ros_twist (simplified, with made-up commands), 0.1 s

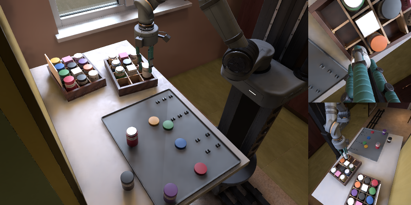R 395 -305 104, 0 1 -100, 3 -100 -1, 43. Camera 853 464 779, -38 -58 -72, -84 53 2

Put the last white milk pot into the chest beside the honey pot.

twist: {linear: {x: 0.002, y: -0.005, z: -0.109}, angular: {x: 0.00, y: 0.00, z: 0.00}}
gripper: {position: 0.039}
